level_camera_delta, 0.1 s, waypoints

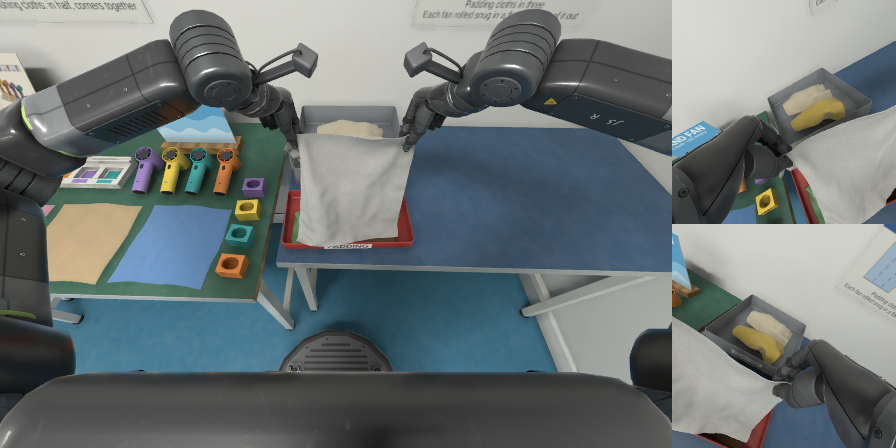R 146 316 406, -21 98 0, 0 0 100, 0, tips 16 36 126, 24 48 125, 7 49 127, -10 43 56, -22 42 51. L -85 316 406, 21 98 0, 0 0 -100, 0, tips 15 -44 125, 25 -48 125, 6 -49 125, -10 -43 56, -22 -42 51. Base. Head 0 55. Camera 1378, 0 84 54, 100 0 0

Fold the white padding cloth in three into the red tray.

R500499511499499500500t505543476i494483491m496480486r501499500l501499501 L500499510500499500500t505461477i492518491m498517489r500500500l501501501 B500501500 E500499
